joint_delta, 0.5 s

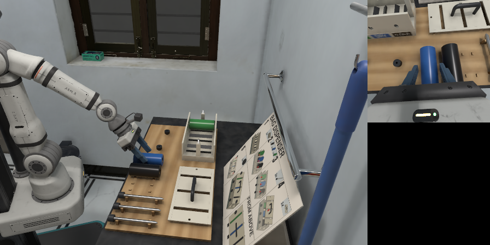R joints 14 -12 140 -18 18 25, 442 -115 891, 53 -23 -82, -39 -92 0, 55. Torso joints 302. Base. Camera 337 -988 1551, 24 82 -51, 96 -28 0

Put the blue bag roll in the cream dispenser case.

R501531512449459553500 B500500500
